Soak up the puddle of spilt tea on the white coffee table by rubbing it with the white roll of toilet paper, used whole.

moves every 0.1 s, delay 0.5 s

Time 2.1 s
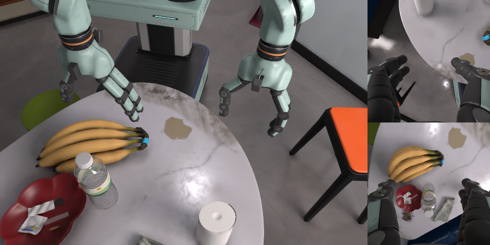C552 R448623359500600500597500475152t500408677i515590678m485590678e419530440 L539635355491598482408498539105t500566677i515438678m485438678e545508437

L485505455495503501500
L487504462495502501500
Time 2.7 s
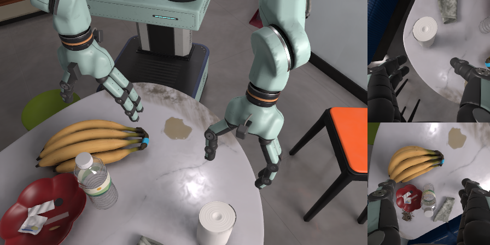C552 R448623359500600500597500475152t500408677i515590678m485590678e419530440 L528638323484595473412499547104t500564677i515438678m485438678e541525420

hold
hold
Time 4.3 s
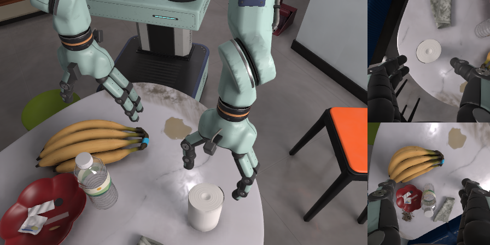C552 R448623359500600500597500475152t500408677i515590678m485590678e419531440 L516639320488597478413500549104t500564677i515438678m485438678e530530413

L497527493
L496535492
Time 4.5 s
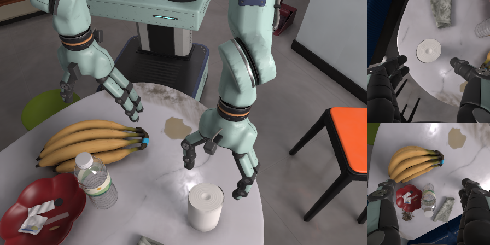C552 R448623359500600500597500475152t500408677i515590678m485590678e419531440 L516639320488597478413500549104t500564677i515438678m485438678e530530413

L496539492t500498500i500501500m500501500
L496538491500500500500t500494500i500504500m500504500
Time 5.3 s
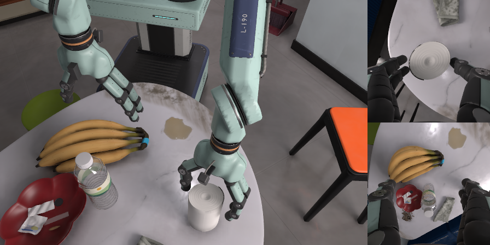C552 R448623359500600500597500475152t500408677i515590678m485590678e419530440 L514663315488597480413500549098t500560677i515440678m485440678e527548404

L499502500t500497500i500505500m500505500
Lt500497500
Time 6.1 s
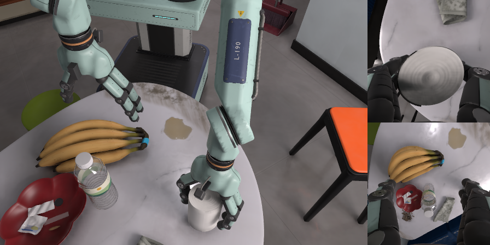C552 R448623359500600500597500475152t500408677i515590678m485590678e419531440 L513671313488597479413500549084t500555677i515449678m485449678e526555402

Li500505500
Li500505500m500499500
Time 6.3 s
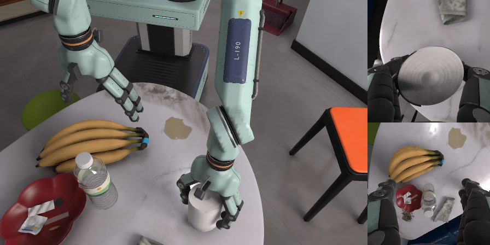C552 R448623359500600500597500475152t500408677i515590678m485590678e419531440 L513671313488597479413500549078t500553677i515452678m485452678e526555402

Li500506500
Lt500499500i500501499m500501500
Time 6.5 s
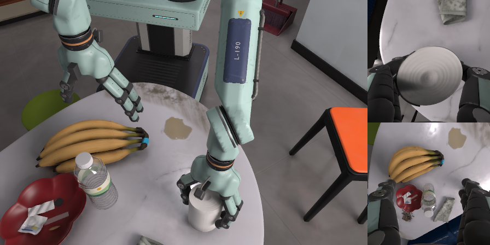C552 R448623359500600500597500475152t500408677i515590678m485590678e419531440 L513671313488597479413500549076t500552677i515454678m485453678e526555402

Lt500495500i500502499m500504500
Lt500494499i500503499
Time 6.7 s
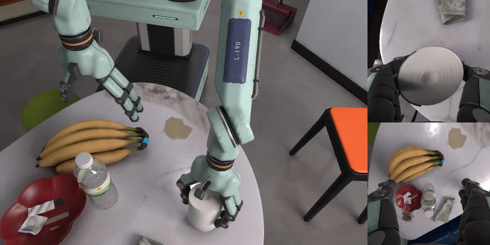C552 R448623359500600500597500475152t500408677i515590678m485590678e419531440 L513671313488597479413500549076t500553677i515457678m485453678e526555402

Lm500504500
Lt500495500i500505500m500504500
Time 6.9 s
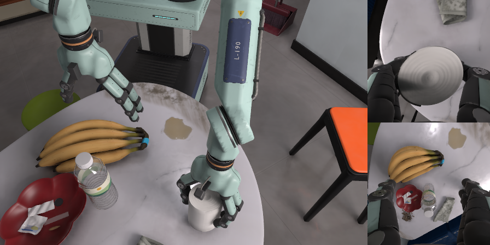C552 R448623359500600500597500475152t500408677i515590678m485590678e419531440 L513671313488597479413500549075t500554677i515460679m485452678e526555402

L499496503t500495500
L498492507m500504500
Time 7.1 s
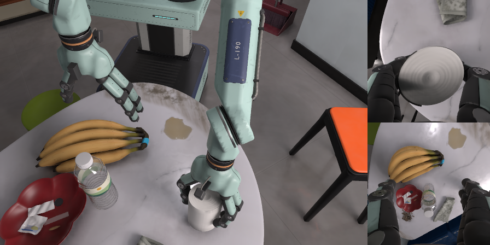C552 R448623359500600500597500475152t500408677i515590678m485590678e419531440 L513671313488597479413500549075t500554677i515460678m485453678e526555402

L497484513e505478508
L496479519
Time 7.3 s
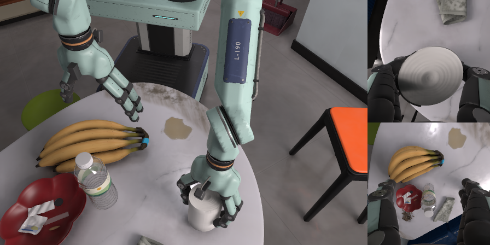C552 R448623359500600500597500475152t500408677i515590678m485590678e419531440 L513671313488597479413500549073t500552677i515460678m485454678e526555402

L494479527
L491484533
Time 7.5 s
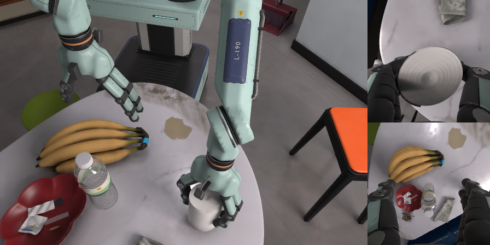C552 R448623359500600500597500475152t500408677i515590678m485590678e419531440 L513671313488597479413500549072t500552676i515460678m485455678e526555402

L491490537t500494500i500505499m500504499
L491496538
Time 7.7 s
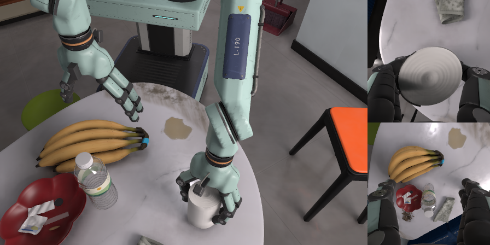C552 R448623359500600500597500475152t500408677i515590678m485590678e419531440 L512669315488597479413500549071t500551677i515461678m485455678e526553402

L490499538
L491500538
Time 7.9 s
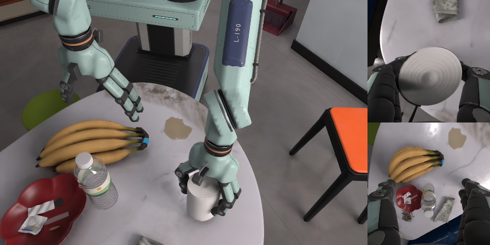C552 R448623359500600500597500475152t500408677i515590678m485590678e419531440 L511663321488597479413500549071t500551677i515461678m485455678e528542406

L491499538
L491499538
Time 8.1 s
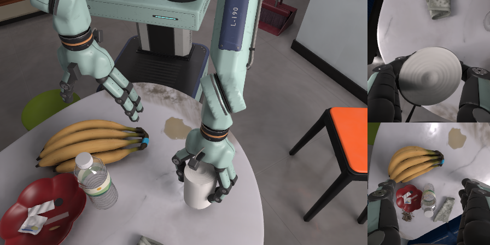C552 R448623359500600500597500475152t500408677i515590678m485590678e419531440 L509661329488597478413500549070t500551677i515461678m485455678e528535410

L490499538
L491500538
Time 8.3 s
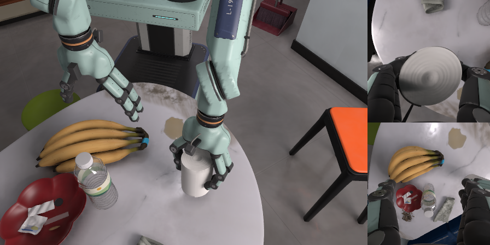C552 R448623359500600500597500475152t500408677i515590678m485590678e419531440 L507661335488597478413500549070t500551677i515461678m485456678e528532411

L491500538
L491501538
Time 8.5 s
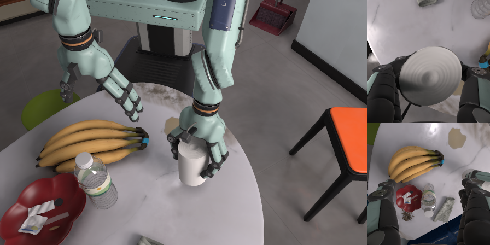C552 R448623359500600500597500475152t500408677i515590678m485590678e419531440 L505661345488597478413500549069t500550677i515461678m485456678e526525415

L490502538
L490504538
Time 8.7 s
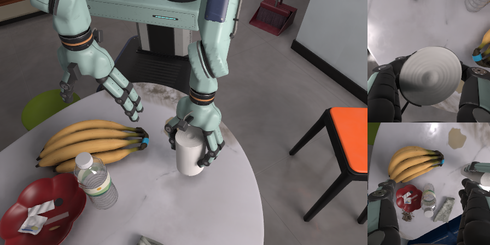C552 R448623359500600500597500475152t500408677i515590678m485590678e419531440 L503661351488597478413500549069t500550677i515461678m485456678e525523417

L492506535
L493507531
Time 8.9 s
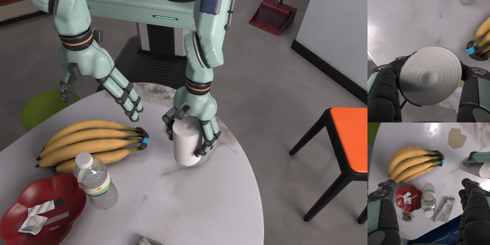C552 R448623359500600500597500475152t500408677i515590678m485590678e419531440 L501661359488597478413500549069t500550677i515462678m485456678e523519419

L494506522
L496504514
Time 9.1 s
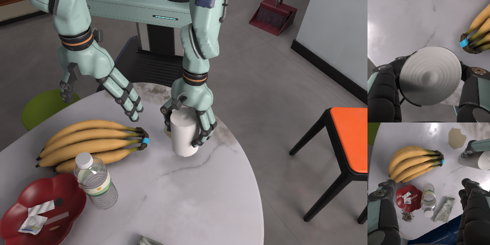C552 R448623359500600500597500475152t500408677i515590678m485590678e419531440 L499661367488597479413500549069t500550677i515462678m485456678e521516422

L499502507
L500500502
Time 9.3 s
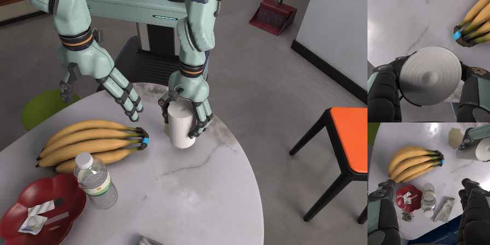C552 R448623359500600500597500475152t500408677i515590678m485590678e419531440 L497662375488597479413500549069t500550677i515462678m485456678e518514423

hold
hold
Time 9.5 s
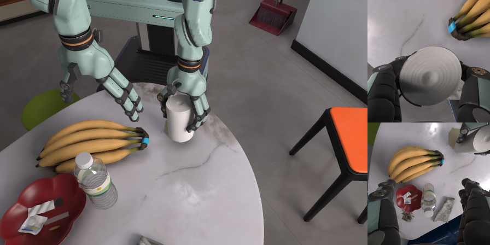C552 R448623359500600500597500475152t500408677i515590678m485590678e419531440 L495664382488597479413500549069t500550677i515462678m485456678e514513424

L500504499t500494499i500505499m500505499
L500509498t500488498i500509498m500509499
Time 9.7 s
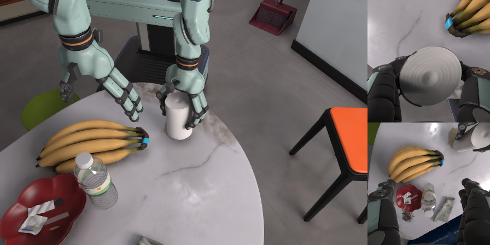C552 R448623359500600500597500475152t500408677i515590678m485590678e419531440 L495665383488597479413500549069t500550677i515462678m485456678e514513424

L501514497t500483497i500513497m500513498
L501516497
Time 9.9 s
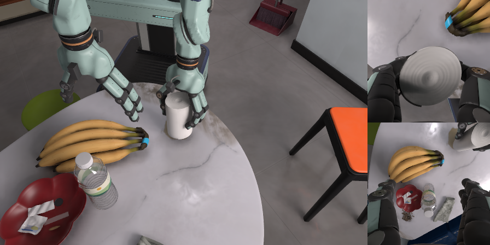C552 R448623359500600500597500475152t500408677i515590678m485590678e419531440 L495665384488597479413500549069t500550677i515462678m485456678e514513424

L504513499t500483498i500514498m500514498
L507508502
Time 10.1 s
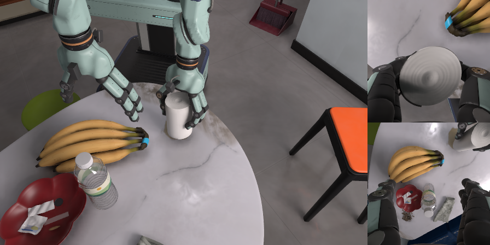C552 R448623359500600500597500475152t500408677i515590678m485590678e419531440 L495665383488597479413500549069t500550677i515462678m485456678e514513424

L511503508i500512498
L514503515
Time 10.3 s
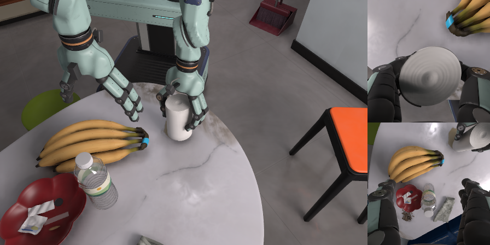C552 R448623359500600500597500475152t500408677i515590678m485590678e419531440 L495668383488597479413500549067t500548676i515462678m485457678e513516422

L511503522
L504503526e492498501
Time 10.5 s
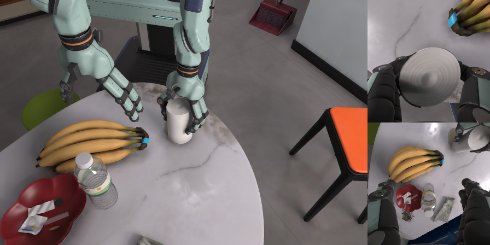C552 R448623359500600500597500475152t500408677i515590678m485590678e419531440 L496671382488597479413500549065t500548676i515464677m485458677e513518419

L496503526e484498501
L489503525e481499501
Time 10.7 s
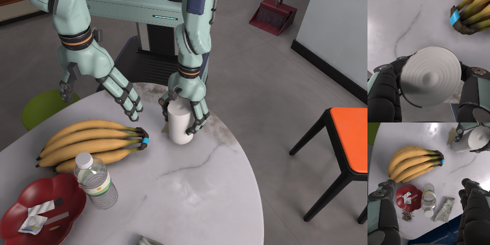C552 R448623360500600500597500475152t500408677i515590678m485590678e419531440 L497671383488597479413500549064t500548676i515465678m485459677e514518419

L485503522
L480503518
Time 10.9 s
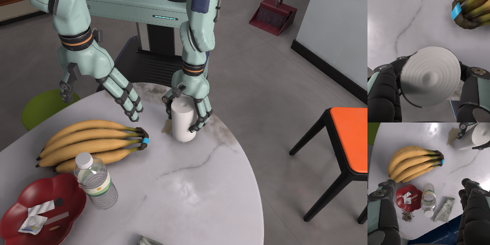C552 R448623359500600500597500475152t500408677i515590678m485590678e419531440 L500671386488597478413500549063t500547676i515465678m485459677e516518420

L477503511
L476503502
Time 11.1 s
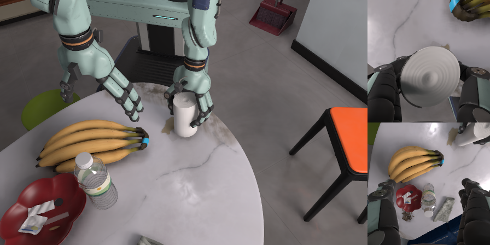C552 R448623359500600500597500475152t500408677i515590678m485590678e419531440 L500671391488597478413500549062t500546676i515465678m485459677e515517421

L479503492
L485503483
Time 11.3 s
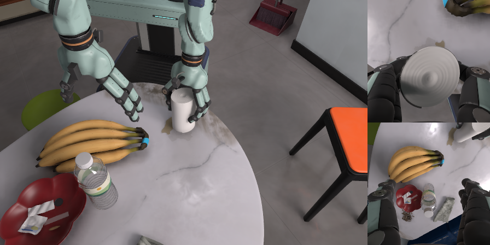C552 R448624359500600500597500475152t500408677i515590678m485590678e419531440 L497671396488597478413500549062t500546676i515465678m485459677e512516421

L493503477
L501503475
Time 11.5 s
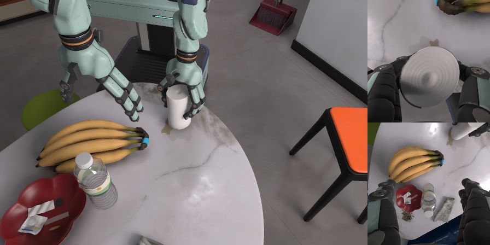C552 R448623360500600500597500475152t500408677i515590678m485590678e419531440 L492671399488597479413500549062t500546676i515465678m485459677e505516422

L508503475
L513503477
